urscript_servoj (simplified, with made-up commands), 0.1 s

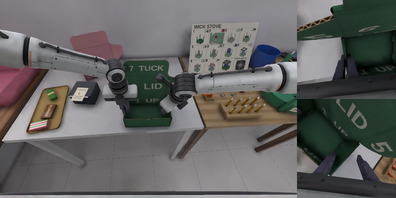R joints 86 30 -108 107 58 -69 47, 494 -104 71, 37 1 -93, 60 -77 23, 73. L joints 100 20 -126 92 96 -56 69, 480 110 53, 5 0 -100, 2 -100 0, 8. Torso joints 386. Base. Head 0 52. Camera 145 0 569, 62 0 -78, 0 -100 0
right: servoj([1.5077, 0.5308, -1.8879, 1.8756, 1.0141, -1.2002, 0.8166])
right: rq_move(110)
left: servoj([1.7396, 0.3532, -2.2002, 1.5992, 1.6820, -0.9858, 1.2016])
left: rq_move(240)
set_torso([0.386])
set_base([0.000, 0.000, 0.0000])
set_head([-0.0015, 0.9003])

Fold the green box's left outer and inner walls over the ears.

right: servoj([1.5574, 0.5026, -1.9696, 1.9471, 0.8709, -1.1897, 0.6253])
left: servoj([1.7325, 0.3561, -2.2048, 1.5990, 1.6754, -0.9773, 1.2020])
left: rq_move(255)
set_torso([0.388])
set_base([0.000, 0.000, -0.0001])
